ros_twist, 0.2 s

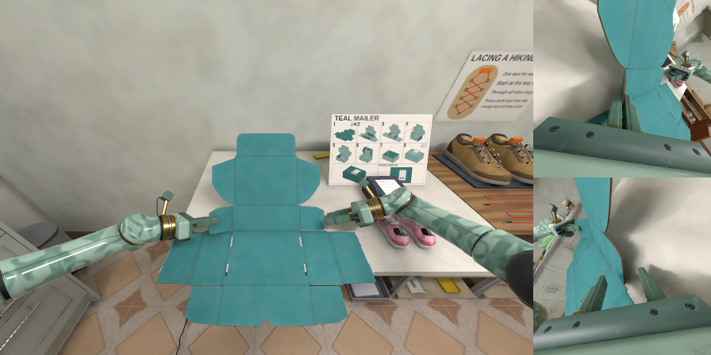R 569 -216 894, 12 87 -48, 79 -37 -49, 55. L 545 167 915, 51 -76 -40, -64 -64 42, 4. Base. Head 0 38. Camera 149 -1 1395, 79 0 -61, 0 -100 0

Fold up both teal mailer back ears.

right_twist: {linear: {x: -0.004, y: 0.132, z: 0.004}, angular: {x: 0.00, y: 0.00, z: 0.00}}
right_gripper: {position: 0.015}
left_twist: {linear: {x: 0.000, y: 0.000, z: 0.000}, angular: {x: 0.00, y: 0.00, z: 0.00}}
left_gripper: {position: 0.000}
cmd_vel: {linear: {x: 0.000, y: 0.000}, angular: {z: 0.00}}
head: {pan: 0.00, tilt: 0.00}
